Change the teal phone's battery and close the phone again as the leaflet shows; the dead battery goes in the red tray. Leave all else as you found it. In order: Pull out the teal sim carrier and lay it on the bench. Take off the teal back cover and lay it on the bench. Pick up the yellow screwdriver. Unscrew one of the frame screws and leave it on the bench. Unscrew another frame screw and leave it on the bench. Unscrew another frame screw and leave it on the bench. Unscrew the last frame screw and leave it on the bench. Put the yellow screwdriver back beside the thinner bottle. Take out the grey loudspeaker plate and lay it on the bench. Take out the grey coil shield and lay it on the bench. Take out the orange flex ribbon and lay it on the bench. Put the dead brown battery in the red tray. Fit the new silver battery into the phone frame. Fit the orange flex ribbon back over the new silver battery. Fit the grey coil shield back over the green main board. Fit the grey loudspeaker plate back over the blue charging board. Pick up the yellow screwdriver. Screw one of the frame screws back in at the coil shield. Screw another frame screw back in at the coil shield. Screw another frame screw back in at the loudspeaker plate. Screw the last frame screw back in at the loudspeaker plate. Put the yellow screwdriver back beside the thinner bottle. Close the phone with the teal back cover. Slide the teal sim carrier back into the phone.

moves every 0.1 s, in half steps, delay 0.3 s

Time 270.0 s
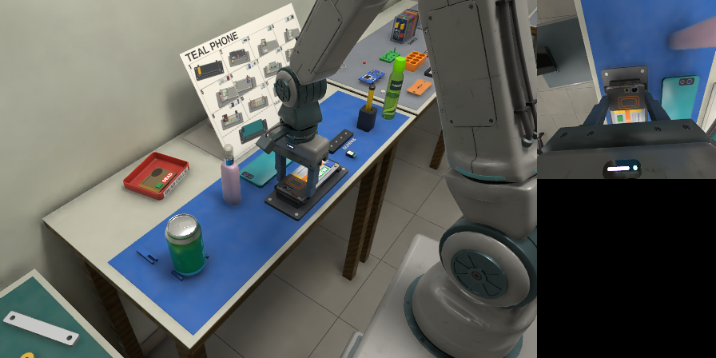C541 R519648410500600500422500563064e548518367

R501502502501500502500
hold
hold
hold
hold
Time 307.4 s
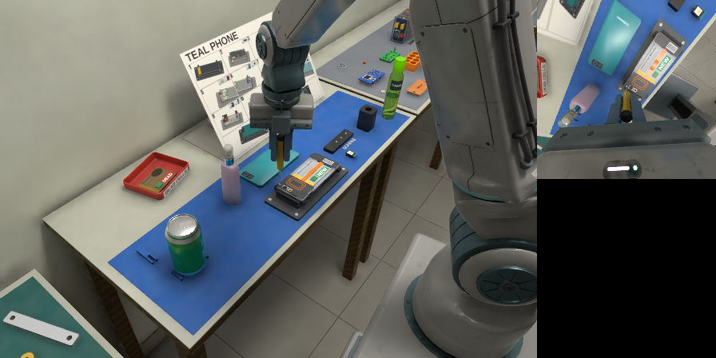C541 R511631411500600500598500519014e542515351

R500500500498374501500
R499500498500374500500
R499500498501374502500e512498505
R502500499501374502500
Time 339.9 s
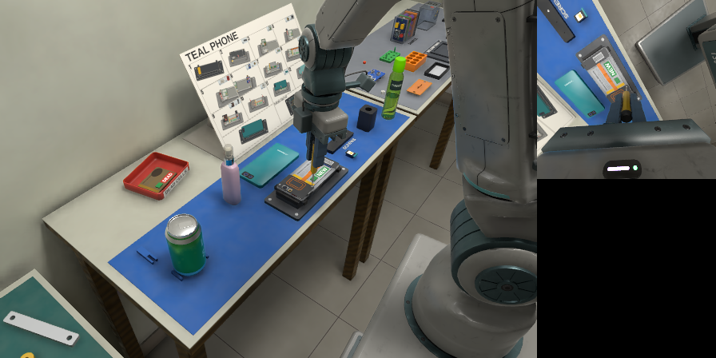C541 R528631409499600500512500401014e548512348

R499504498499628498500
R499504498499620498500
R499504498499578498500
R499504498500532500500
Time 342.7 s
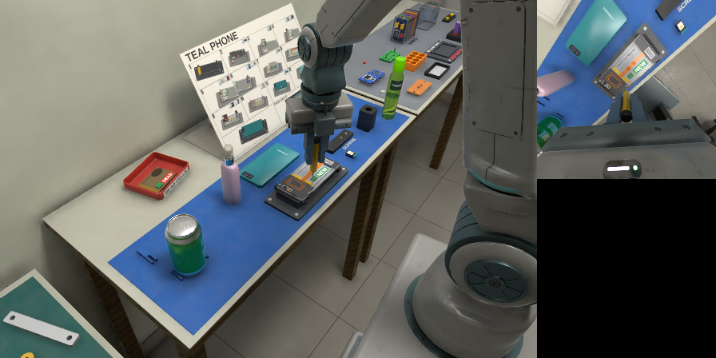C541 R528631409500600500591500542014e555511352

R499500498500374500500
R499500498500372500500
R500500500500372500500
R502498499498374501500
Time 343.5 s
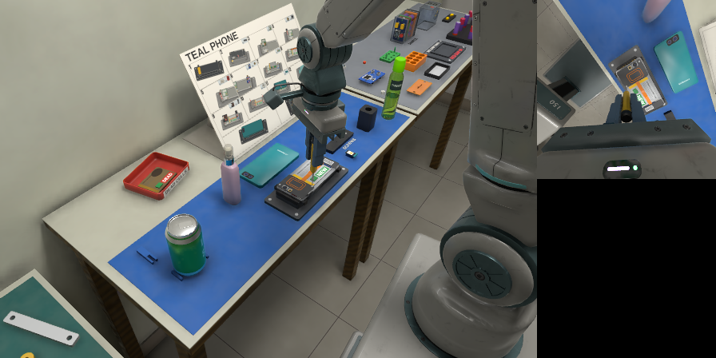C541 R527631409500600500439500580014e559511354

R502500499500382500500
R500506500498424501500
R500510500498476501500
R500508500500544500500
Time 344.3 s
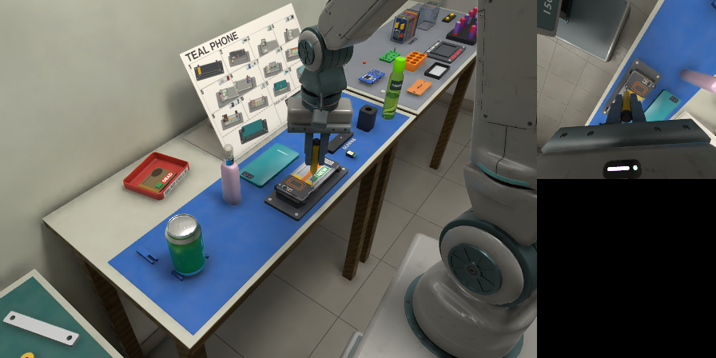C541 R528632409500600500405500533014e561511355

R498504501500630500500e482502492
R500504500500630500500
R500504500502630499500
R500504500499630498500
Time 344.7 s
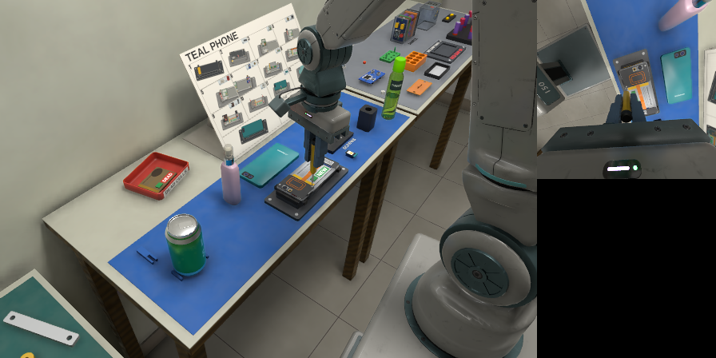C541 R527632409500600500456500590014e558511354

R500504500500628500500
R500504500500628500500
R500504500500630500500
R500504500499630498500
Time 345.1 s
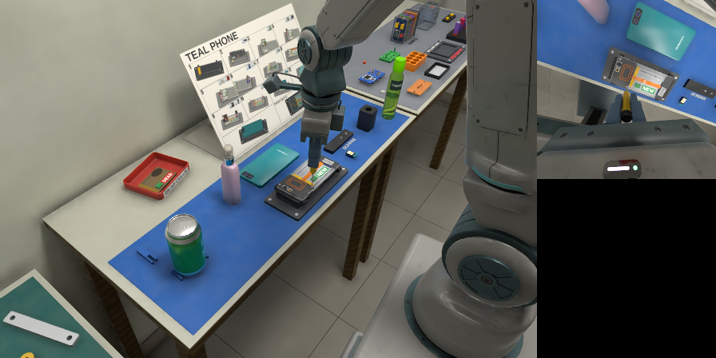C541 R527632409500600500543500590014e556511353

R500504500499630498500
R500504500500630500500
R500504500500630500500e477504488
R500504500500630500500
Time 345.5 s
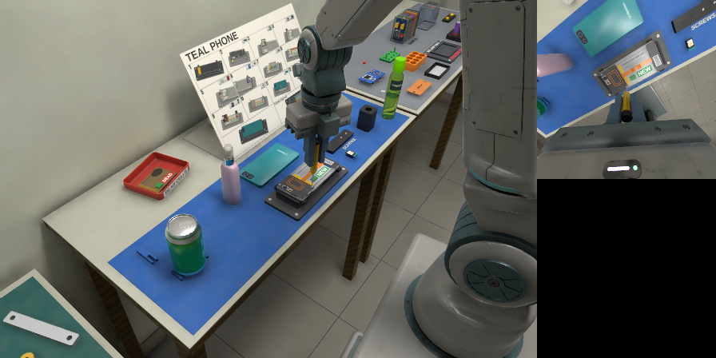C541 R528632409500600500597500523014e553511351

R500504500499628498500
R502504499500628500500
R502504499500630500500
R499504498500630500500
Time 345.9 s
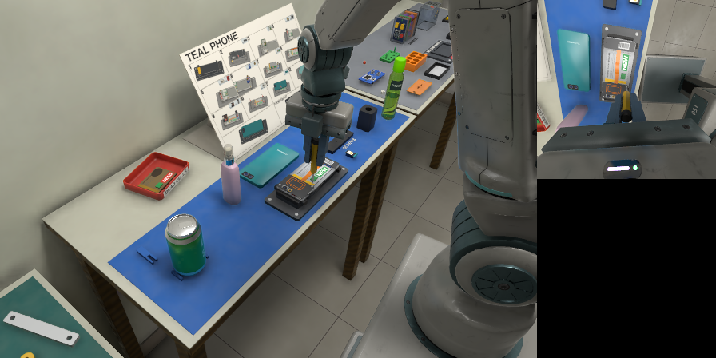C541 R528631409500600500579500438014e549512349

R499504498499630498500e459512480
R499504498499630498500
R499504498499630498500
R499504498499628498500
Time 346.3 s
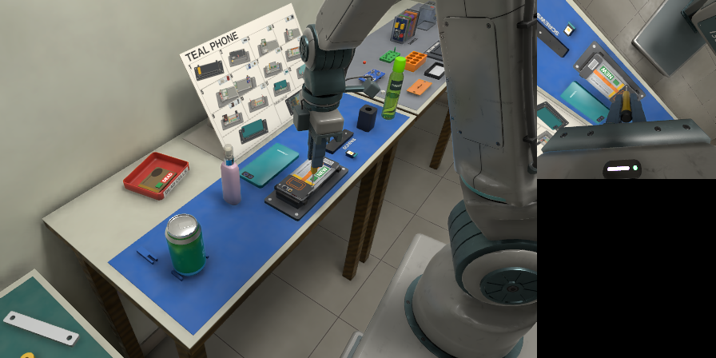C541 R528631409500600500490500401014e544513346

R499504498499620498500
R499504498502580499500
R499504498500534500500
R500504500500508500500
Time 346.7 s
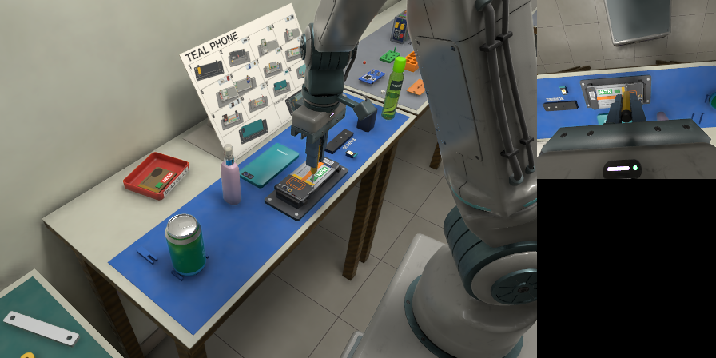C541 R528631409500600500424500435014e535517341

hold
hold
R500500500
R500494500500494500500
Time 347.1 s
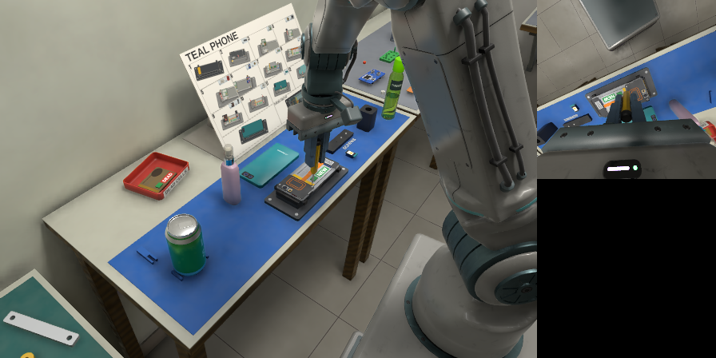C541 R528631409500600500415500447014e533518340

R500494500500452500500
R500496500500406500500
R501500502501380502500
R501500502500374503500
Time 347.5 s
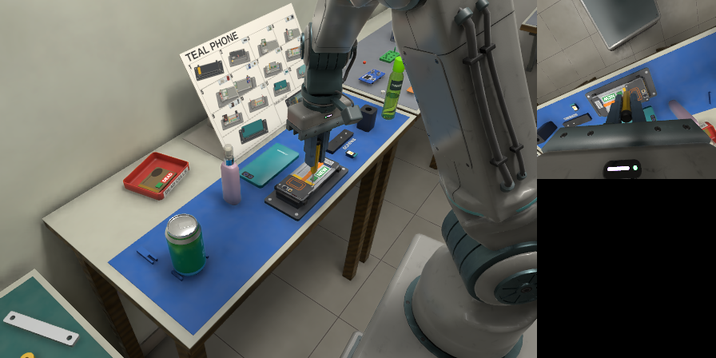C541 R528631409500600500423500437014e535517340

R500498500500374503500
R498498501500374500500
R500500500500374500500
R500500500500372500500
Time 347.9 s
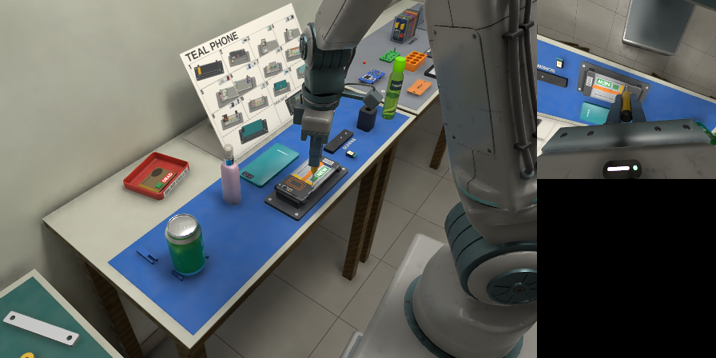C541 R528631409500600500498500400014e544513345

R500500500500374503500
R500500500501374502500
R500500500501374502500
R500500500500374500500
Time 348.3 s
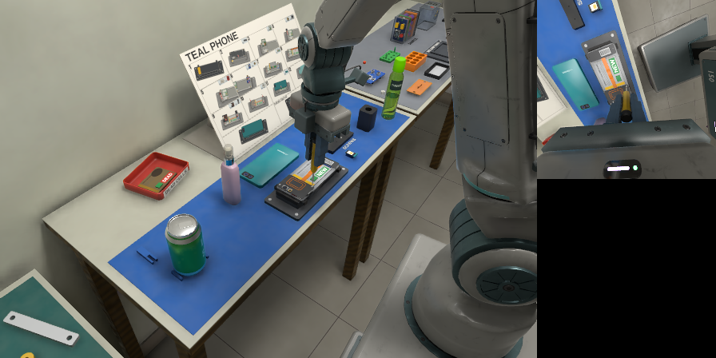C541 R528631409500600500584500445014e550512349

R500500500500374500500
R498500501500372500500
R499498498500372500500
R500500500500374500500
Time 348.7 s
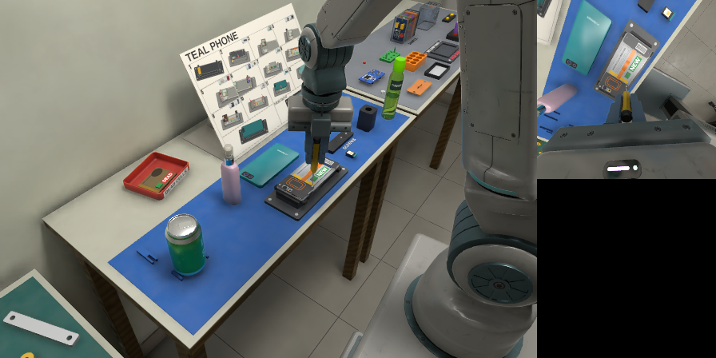C541 R528631409500600500598500520014e554511351

R500500500498374501500
R500500500498374501500
R499500498501374502500
R499500498501372502500
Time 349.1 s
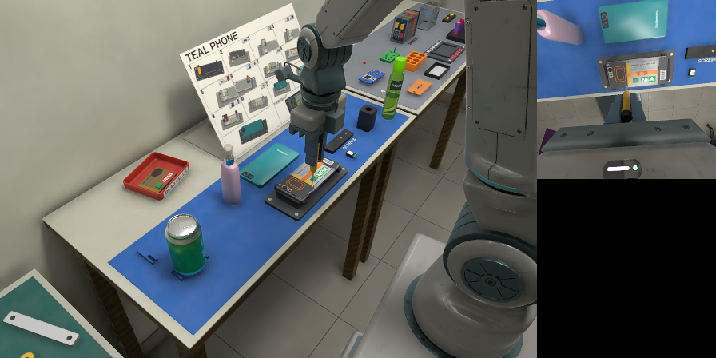C541 R528631409500600500535500594014e556511352

R500500500500372500500
R500500500500374500500
R502500499501374502500
R502498499501374502500
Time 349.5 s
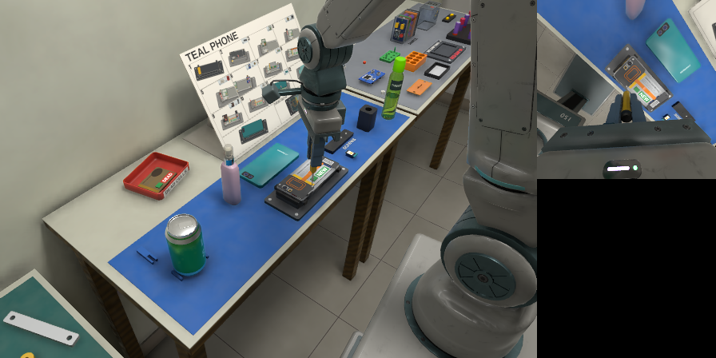C541 R527631409500600500458500591014e558511354

R500498500500374500500
R500500500500380500500
R500506500500422500500
R500510500500476500500
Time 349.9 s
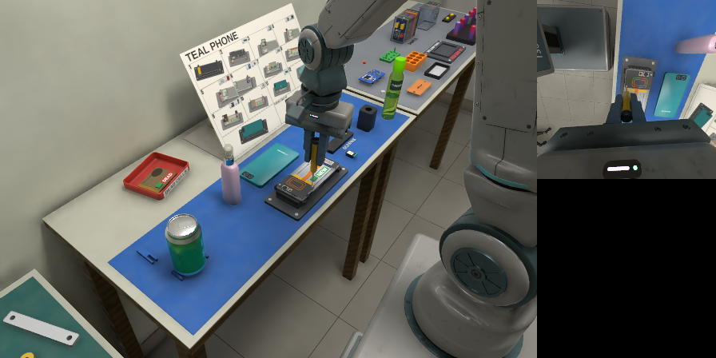C541 R527631409500600500403500525014e560511354

R500508500500544500500
R500504500500596500500
R500504500500624500500
R500504500500628500500e482502494
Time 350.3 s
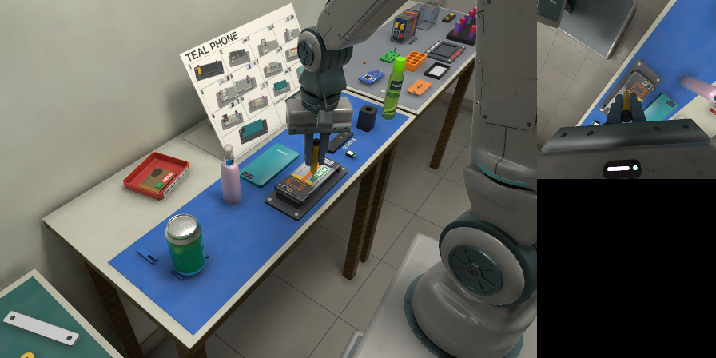C541 R527632409500600500400500502014e560511355

R500504500500628500500
R498504501500630500500
R498504501499630498500
R498504501500630500500
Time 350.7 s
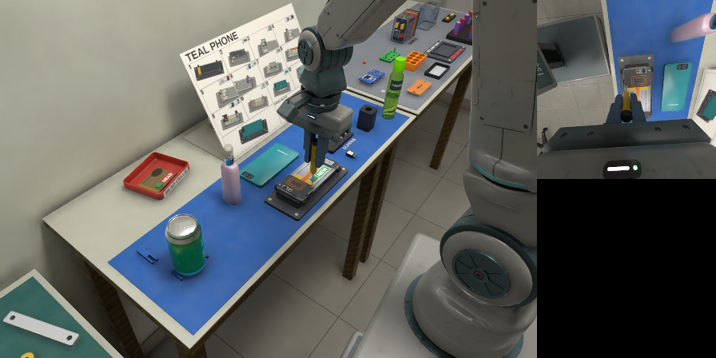C541 R527632409500600500437500578014e558511354

R500504500500630500500
R500504500500630500500
R500504500500630500500
R500504500500628500500
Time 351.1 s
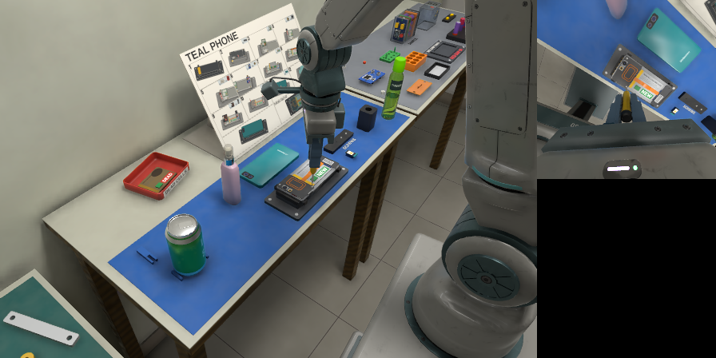C541 R528632409500600500533500595014e556511353

R500504500500628500500
R501504502499630498500e475506490
R500504500499630498500
R500504500500630500500
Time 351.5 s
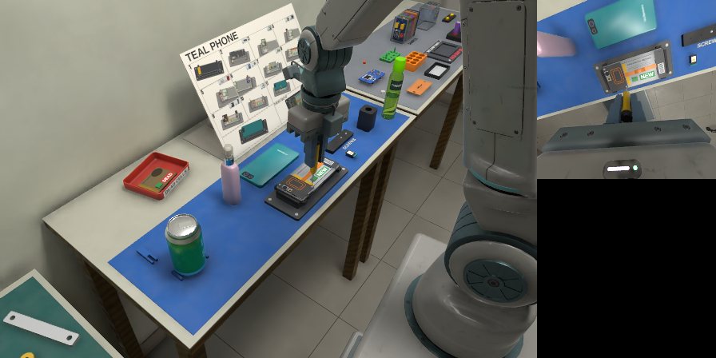C541 R528632409500600500590500544014e554511351

R502504499500628500500
R500504500500630500500
R500504500499630498500
R500504500499630498500e462510483
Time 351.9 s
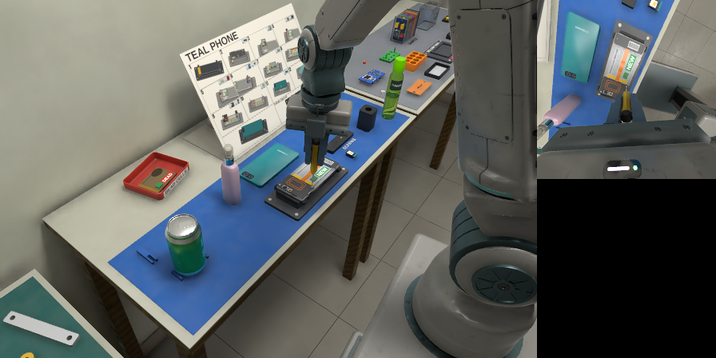C541 R528632409500600500591500458014e549512349

R500504500500628500500
R499504498500628497500
R499504498500630497500
R499504498499630498500
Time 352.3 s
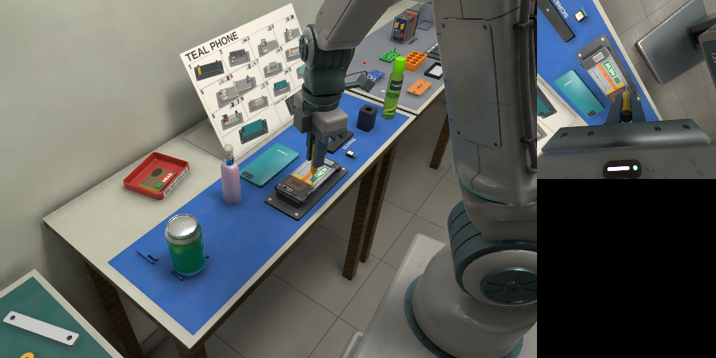C541 R528632409500600500523500403014e543514346

R499504498500630500500
R499504498500622500500
R499504498499580498500
hold
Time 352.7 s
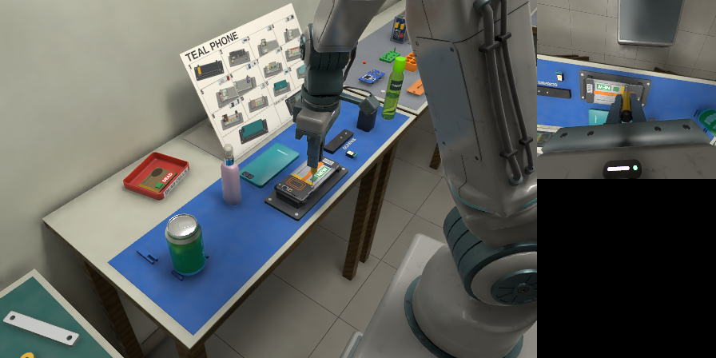C541 R528631409499600500430500428014e535517341

R500504500500508500500
hold
hold
R500500500
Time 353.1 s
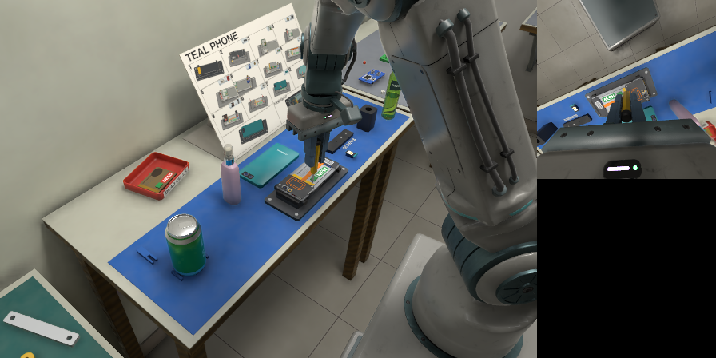C541 R528631409500600500415500447014e530519339

R500494500500492500500
R500494500500450500500
R500496500500404500500
R501500502501380502500
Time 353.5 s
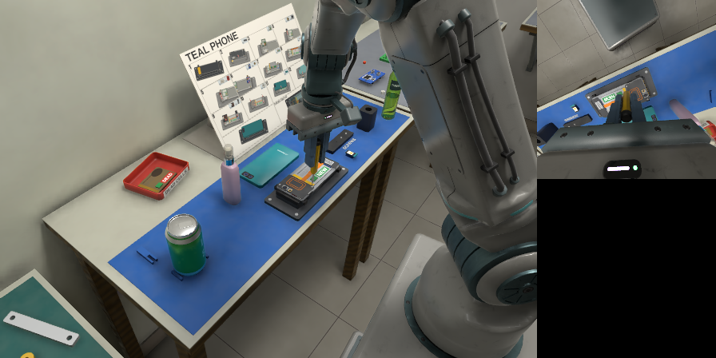C541 R528631409500600500416500446014e530519339

R500500500500376503500
R500498500501374502500
R500498500501374502500
R500500500500374500500
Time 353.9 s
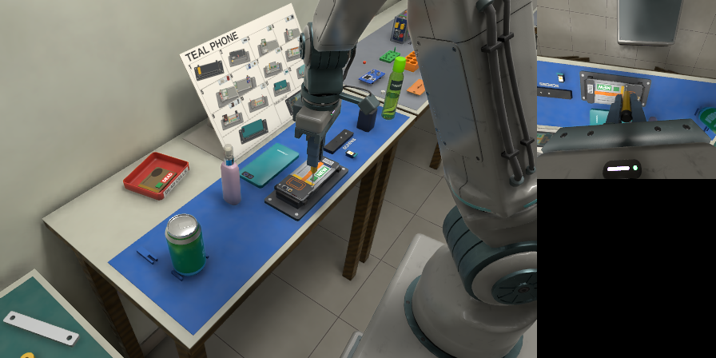C541 R528631409500600500476500403014e540515343

R500500500500374500500
R498500501500374500500
R500498500498374501500
R500500500498374501500
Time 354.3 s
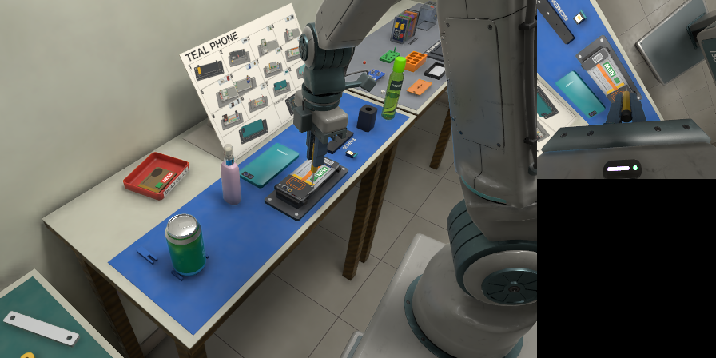C541 R528631409500600500561500421014e548513347

R498500501501374502500
R500500500501374502500
R500500500500372500500
R500500500500372500500
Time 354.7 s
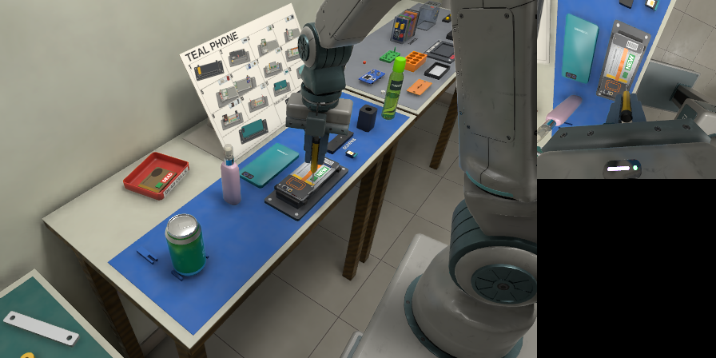C541 R528631409500600500600500498014e552512350

R500500500500374500500
R500500500500374500500
R499500498498374501500
R500500500498372501500
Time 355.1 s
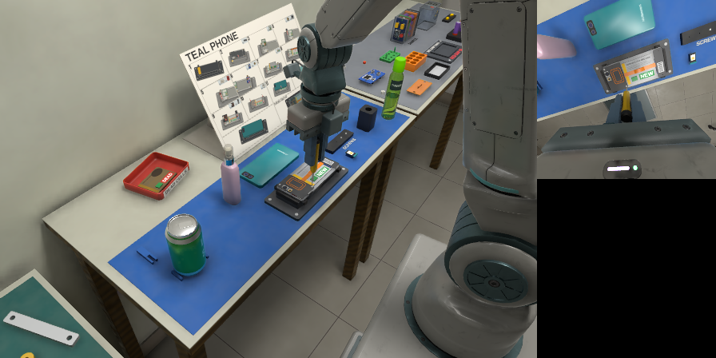C541 R528631409500600500555500584014e555511351

R500500500501374502500
R500500500501374502500
R499498498501374502500
R500498500500372500500
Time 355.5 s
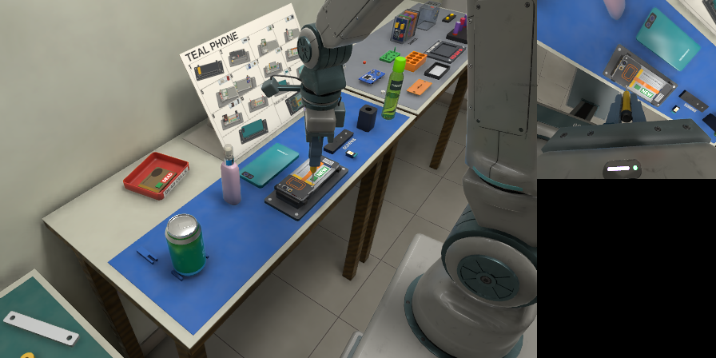C541 R527631409500600500480500598014e557511353

R502500499500372500500
R500500500500374500500
R500500500500382500500
R500504500500422500500
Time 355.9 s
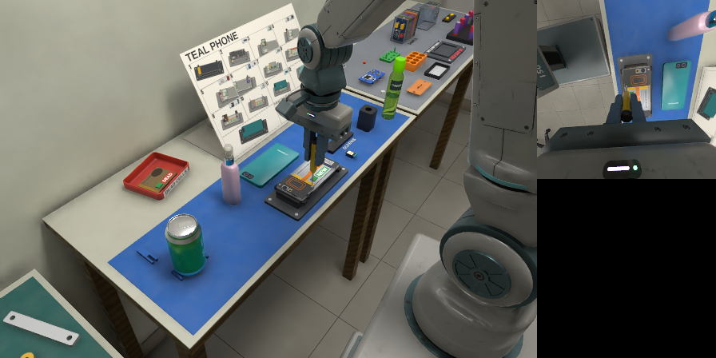C541 R527631409500600500411500545014e559511354

R500510500498476501500
R500508500498544501500
R500504500500596500500e485500495
R500504500500622500500
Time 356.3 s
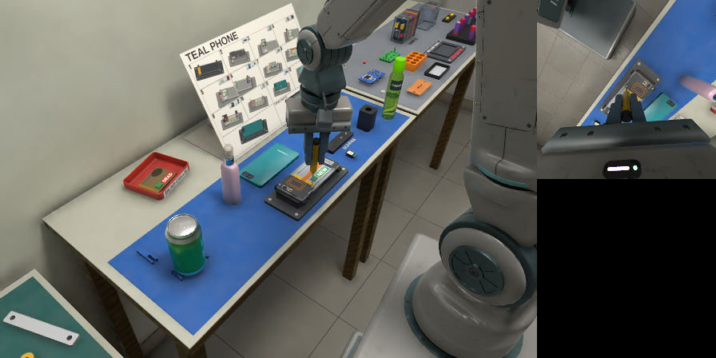C541 R527632409500600500400500491014e560511355

R500504500500628500500
R500504500500630500500
R498504501499630498500
R498504501499630498500
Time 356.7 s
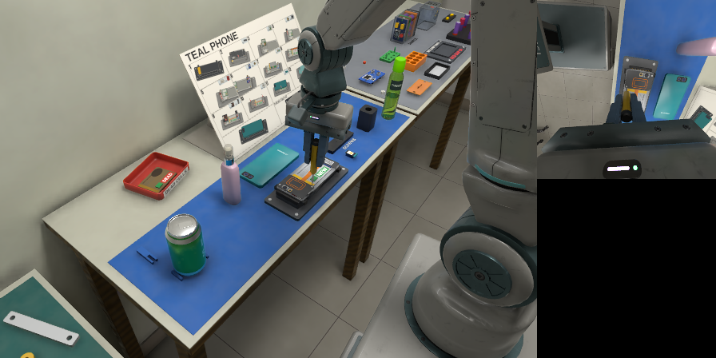C541 R528632409500600500421500562014e558511354

R500504500499630498500
R500504500502630499500
R500504500502628499500
R500504500500628500500
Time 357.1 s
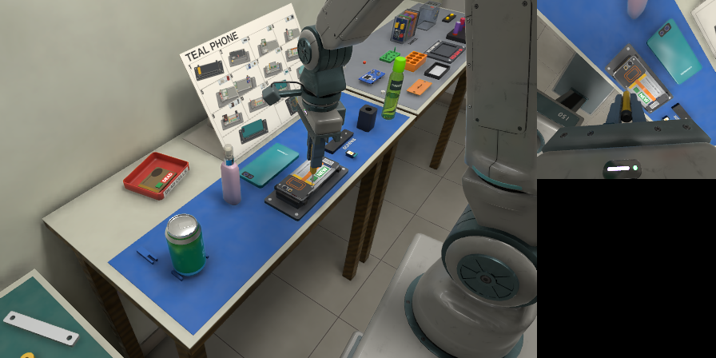C541 R528632409500600500499500600014e556511353

R500504500500630500500e478504490
R500504500500630500500
R500504500499630498500
R500504500500630500500
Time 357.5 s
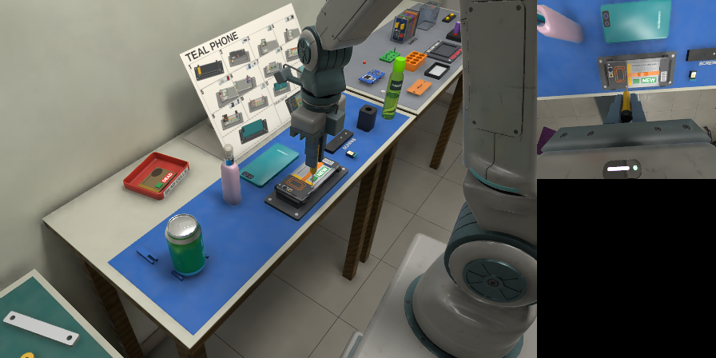C541 R528632409500600500578500563014e553511351

R500504500500630500500
R500504500500628500500
R500504500500628500500e469510485
R500504500499630498500
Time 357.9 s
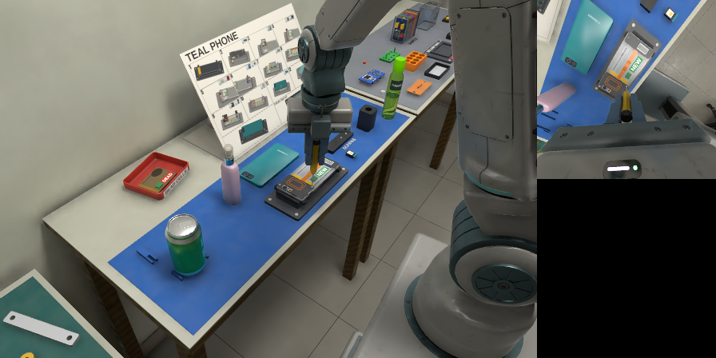C541 R528632409500600500598500478014e549512349

R500504500499630498500
R500504500500630500500
R499504498502630499500
R499504498500630497500e444522474
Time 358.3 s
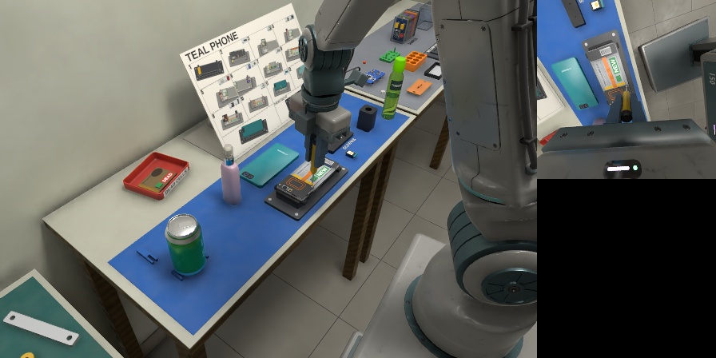C541 R528632409500600500544500410014e543514346

R499504498499628498500
R500504500499628498500
R499504498500622500500
R499504498502580499500
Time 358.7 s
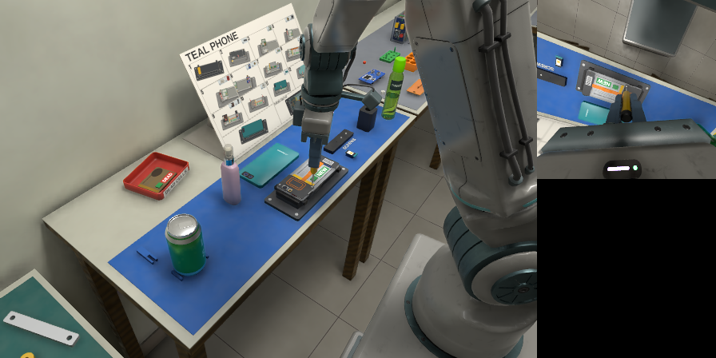C541 R528631409500600500458500409014e534517341

R499504498502534499500
hold
hold
hold
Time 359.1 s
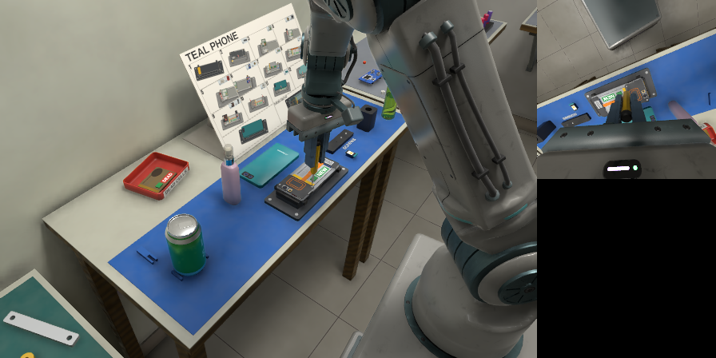C541 R528631409500600501415501447014e526522337

hold
hold
hold
hold
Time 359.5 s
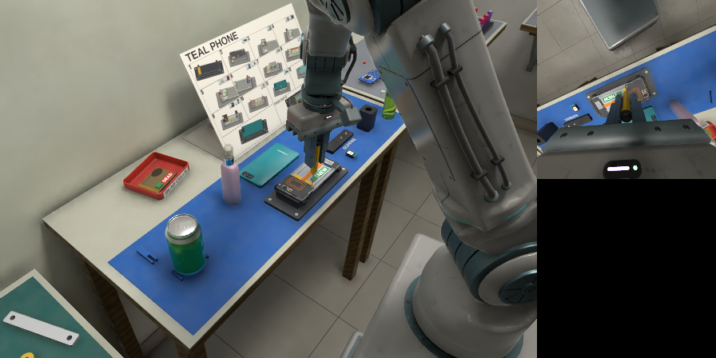C541 R528631409500600501415500447014e526522337

hold
hold
hold
hold
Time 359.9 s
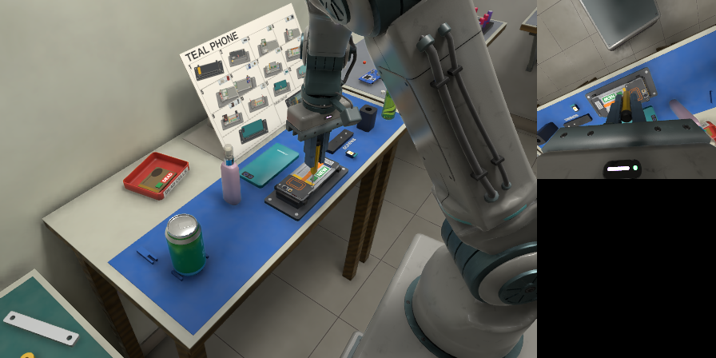C541 R528631409500600501415500447014e526522337

R500500500
R500494500498494501500
R500494500498452501500
R500496500500404500500
